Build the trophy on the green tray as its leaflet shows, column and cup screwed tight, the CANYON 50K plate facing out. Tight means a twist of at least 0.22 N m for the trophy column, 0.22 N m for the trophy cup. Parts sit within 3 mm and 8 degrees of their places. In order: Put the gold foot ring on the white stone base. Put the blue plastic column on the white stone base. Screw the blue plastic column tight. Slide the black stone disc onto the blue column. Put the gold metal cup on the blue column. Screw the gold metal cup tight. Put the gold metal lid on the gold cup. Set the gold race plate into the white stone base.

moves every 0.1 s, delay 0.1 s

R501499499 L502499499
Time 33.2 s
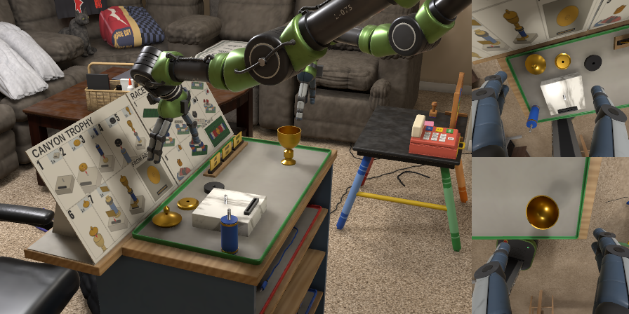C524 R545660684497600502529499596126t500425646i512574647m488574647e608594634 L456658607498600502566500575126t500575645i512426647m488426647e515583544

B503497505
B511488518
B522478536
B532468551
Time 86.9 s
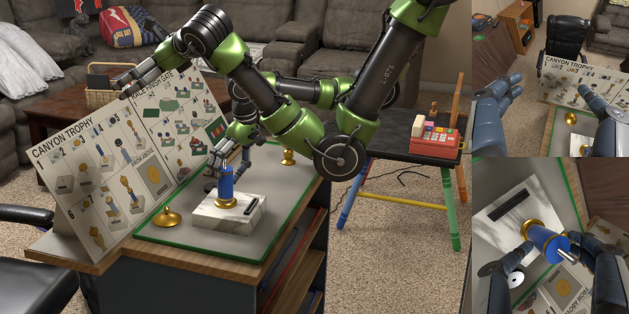C524 R487675602465585461442448437054t500464645i512535647m488535647e582624624 L440600558420557517521500598087t500553646i512449647m488448647e544627528

R497499502500430501500
R497499501500430501500
R497498500501430501500
R497498499501430501500
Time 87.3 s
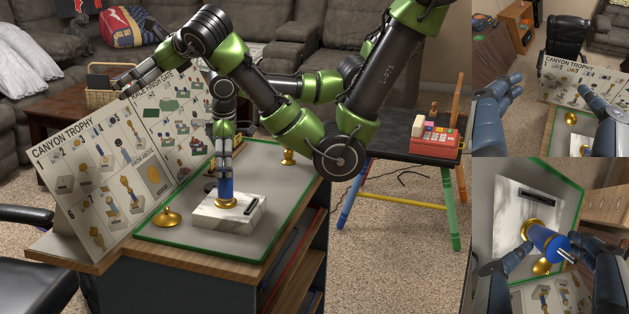C524 R486675602511585449517448416054t500464645i512535647m488535647e568616624 L440600558420557517521500598087t500553646i512449647m488448647e544627528

R498499498500432501500
R499499497500440501500
R500499498500451501500
R500499499500469501500
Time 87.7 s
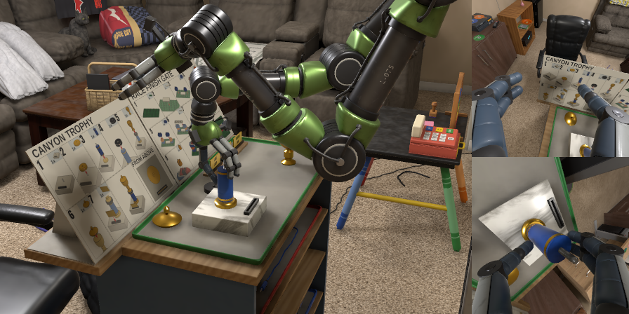C524 R486675601543585471571448452054t500464645i512535647m488535647e559609620 L440600558420557517521500598087t500553646i512449647m488448647e544627528

R501499500
hold
hold
R502499501500500500500
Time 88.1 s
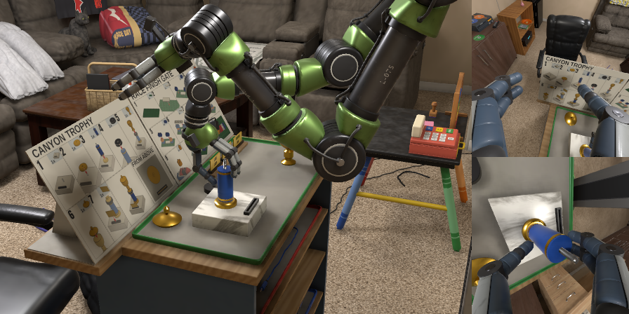C524 R486675601548586480579448467054t500464645i512535647m488535647e558608619 L440600558420557517521500598087t500553646i512449647m488448647e544627528

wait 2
Rt500505500i500495500m500495500
hold
R502499501500501500500t500505500i500495500m500495500
R502499501500503500500t500505500i500495500m500495500
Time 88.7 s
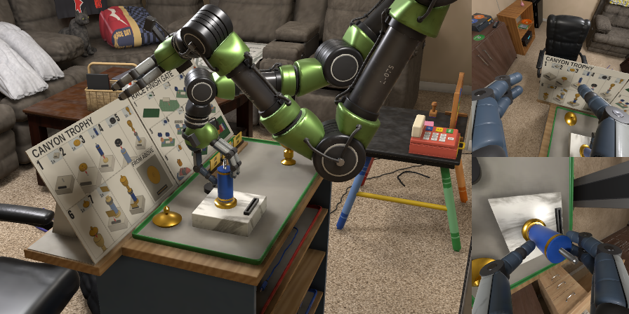C524 R486675601548586480579448467046t500469646i512531647m488531647e558608619 L440600558420557517521500598087t500553646i512449647m488448647e544627528

R502499502500514500500t500505500i500495500m500495500
R503499502500528500500t500505499i500496499m500496499
R504499503500546500500t500517495i500487497m500488497
R505499504500559500500t500527489i500479493m500481494
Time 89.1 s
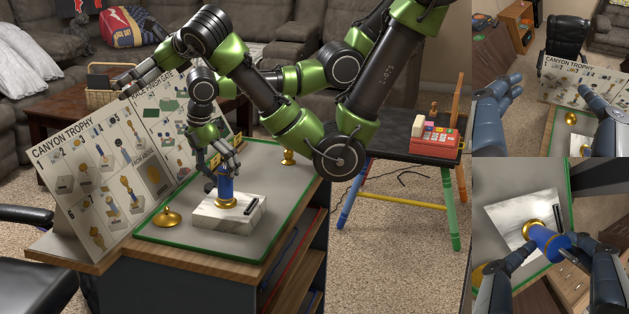C524 R486675601540586468567448446041t500470645i512529647m488528646e561611621 L440600558420557517521500598087t500553646i512449647m488448647e544627528

R506500504500566500500t500525490i500481494m500483495
R506499503500569499500t500524492
R507499501500569499500t500521493i500482495m500485496
R507499500500570499500t500520494i500483496
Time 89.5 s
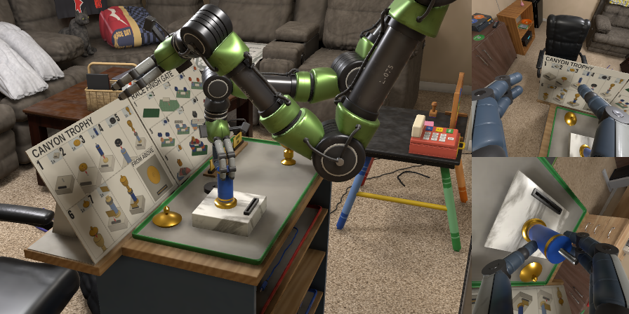C524 R487675602504586449508449414038t500472644i512528646m488527646e572619624 L440600558420557517521500598087t500553646i512449647m488448647e544627528

R507499499500570499500i500484496m500486497
R506499497499570499500t500519494m500487497
R505499496499569499500i500485496
R505499495499569500500t500518495m500488497
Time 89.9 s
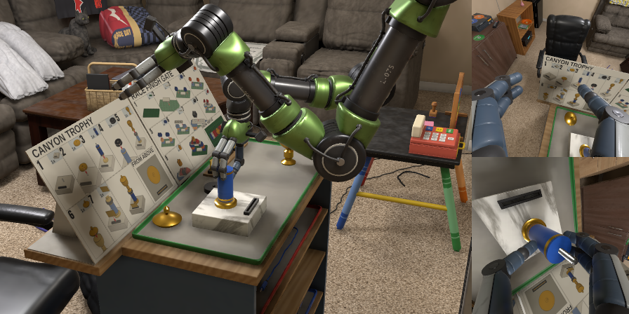C524 R488675602465586463441449437038t500472645i512528646m488526646e582625623 L440600558420557517521500598087t500553646i512449647m488448647e544627528

R504499495499569500500i500486496
R502499494499570500500
R501499494499570500500m500489497
R500499494499570500500t500518495
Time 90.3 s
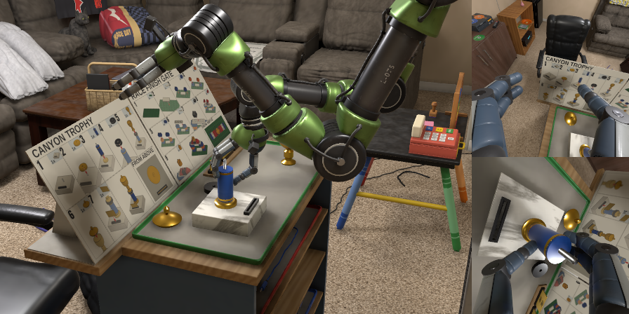C524 R488675601449586501414449501038t500472645i512528646m488526646e586626620 L440600558420557517521500598087t500553646i512449647m488448647e544627528

R498499494499570500500
R497499495499570500500t500517495
R496499495499570501500
R496499496500570501500
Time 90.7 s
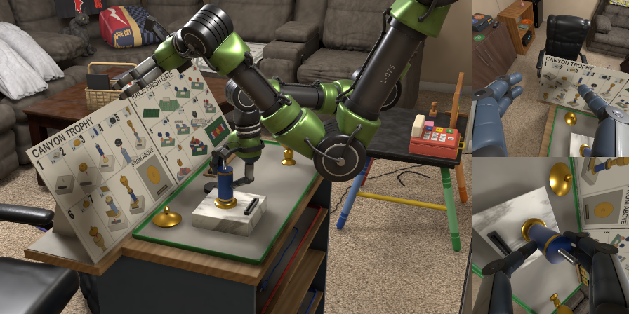C524 R488675600467586539443449564038t500471645i512527646m488526646e579622616 L440600558420557517521500598087t500553646i512449647m488448647e544626528

R495499497500570501500
R494499499500570501500
R494499500500570501500
R495499501500569501500
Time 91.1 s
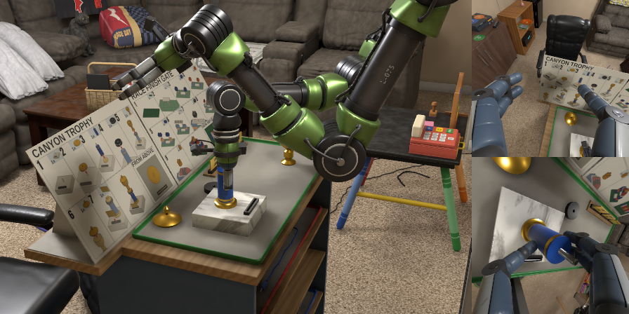C524 R487675600507585551509448585038t500472645i512527646m488526646e568614612 L440600558420557517521500598087t500553646i512449647m488448647e544626528

R495499502500561501500t500518495m500488497
R496499502500549501500
R498499502501531501500
R499499501501515501500
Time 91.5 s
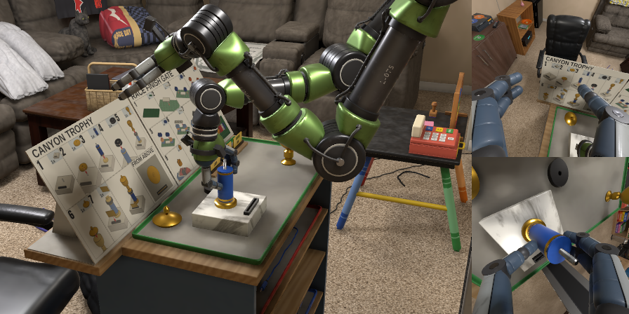C524 R486675600534586539555448566038t500472645i512528646m488527646e561609612 L440600558420557517521500598087t500553646i512449647m488448647e544627528

R500499501
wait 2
Rt500513497i500489498m500491498
Rt500504499i500496499m500497499
Rt500499500i500501500m500501500
R501499501500496500500t500498500i500502500m500502500
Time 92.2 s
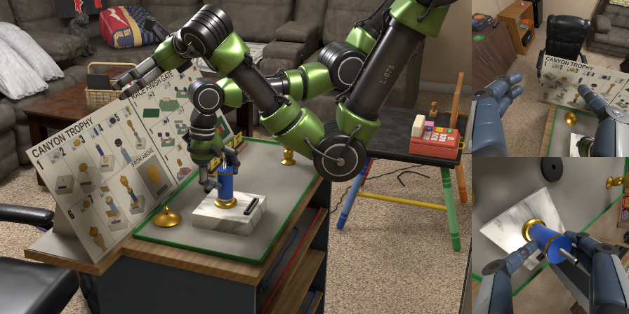C524 R486675600536586536561449561039t500472645i512529647m488527646e560608612 L440600558420557517521500598087t500553646i512449647m488448647e544627528

R502499501500485500500t500497500i500503500m500503500
R503499500500471500500t500496500i500504500m500504500
R505499499500454500500t500494500i500505500m500506500
R506499499500441501500t500494501i500503500
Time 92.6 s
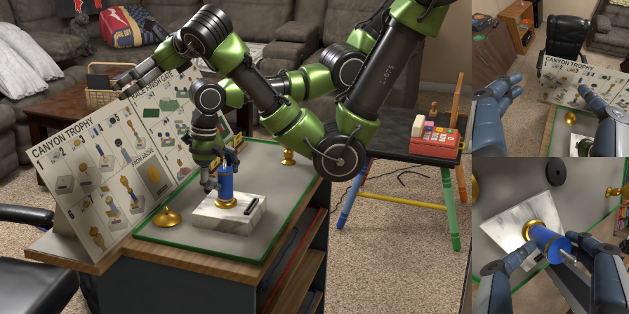C524 R486675600531586541551448569046t500469645i512532647m488531647e561609612 L440600558420557517521500598087t500553646i512449647m488448647e544627528

R507500500500433501500t500497501i500502500m500503500
R507500500500431500500
R507500501500430500500
R506500502500430500500
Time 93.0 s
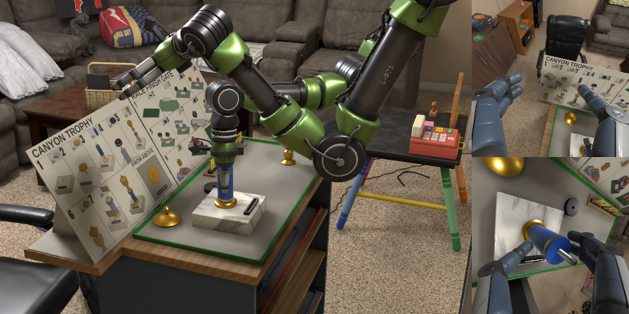C524 R487675600489586551483448584054t500464646i512535647m488535646e574619614 L440600558420557517521500598087t500553646i512449647m488448647e544627528

R505500504500430500500
R504499505500430500500
R503499505500430500500
R503499505500431500500
